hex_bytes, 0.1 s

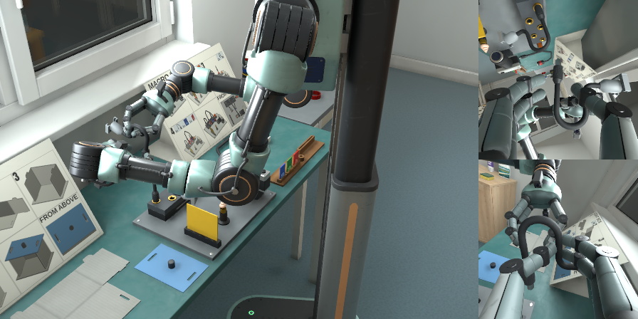R -273 719 1233, -48 25 -84, -84 -40 36, 3, tips 0 -9 145, 12 11 146, -12 11 147. L -261 754 1176, 25 47 84, -81 -38 45, 35, tips 0 26 145, 12 -25 147, -12 -25 147. Base. Camera 1744, 0 55 84, 100 0 0

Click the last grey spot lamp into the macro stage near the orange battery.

7FF8007FC800800800FFF8008008008008008008008008007FC7FF809800800800BA5800800800800800800800800800800800800
